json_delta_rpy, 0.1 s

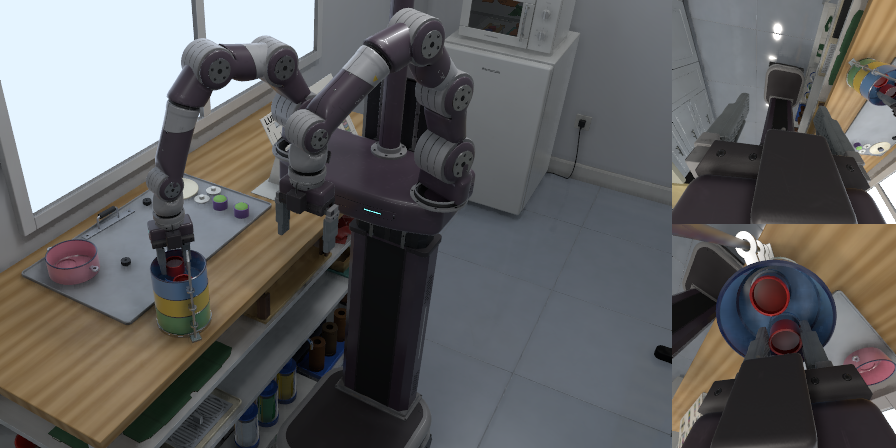R 403 -309 152, -1 1 -100, 79 -61 -1, 45. L 410 57 387, 0 0 -100, 0 -100 0, 94. Base. Camera 1352 652 1174, -72 -41 -56, -51 86 4

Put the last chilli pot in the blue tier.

{"right": {"position": {"x": -0.2, "y": -0.1, "z": -3.5}, "grip": 0.39}, "left": {"position": {"x": -0.1, "y": 0.3, "z": 0.0}}}
